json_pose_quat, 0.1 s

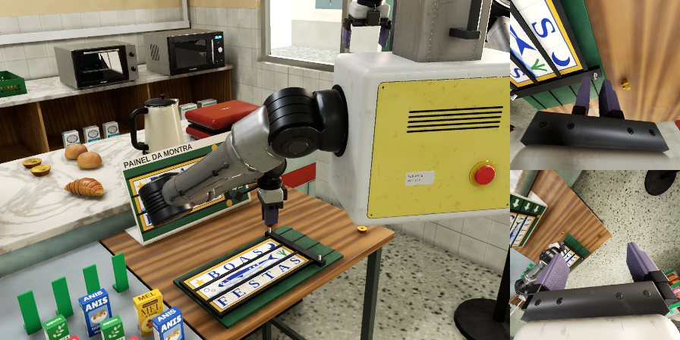R 507 -60 544, 21 0 -98, 0 -100 0, 94. L 389 228 75, 0 0 -100, 99 12 0, 17. Base. Camera -724 388 697, 92 -10 -39, -12 -99 -2
{"right": {"position": [0.507, -0.060, 0.544], "rotation": [0.000, -0.995, -0.001, -0.103], "gripper": 0.094}, "left": {"position": [0.389, 0.228, 0.075], "rotation": [0.001, -0.664, -0.748, -0.001], "gripper": 0.017}, "base": [0.000, 0.000, 0.000]}

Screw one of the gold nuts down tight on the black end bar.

{"left": {"position": [0.389, 0.228, 0.076], "rotation": [0.001, -0.664, -0.748, 0.001]}}
